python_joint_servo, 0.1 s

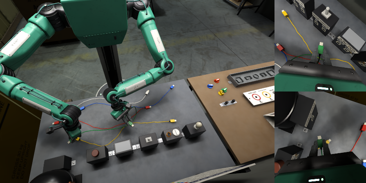R joints 77 40 -101 93 57 -82 -60, 640 -284 95, 20 -34 -92, -86 -51 0, 17. L joints 54 14 -77 91 23 -102 -79, 621 45 97, 45 31 -84, 56 -83 0, 17. Torso joints 727. Base. Camera 921 24 831, -56 14 -82, 25 97 -1
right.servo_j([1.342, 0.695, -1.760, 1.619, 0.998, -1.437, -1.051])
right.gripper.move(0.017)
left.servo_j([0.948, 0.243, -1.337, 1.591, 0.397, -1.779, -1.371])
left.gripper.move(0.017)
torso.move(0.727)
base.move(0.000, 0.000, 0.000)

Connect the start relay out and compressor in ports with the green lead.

right.servo_j([1.351, 0.751, -1.777, 1.657, 0.967, -1.358, -1.209])
right.gripper.move(0.000)
left.servo_j([0.966, 0.173, -1.362, 1.535, 0.390, -1.725, -1.421])
left.gripper.move(0.000)
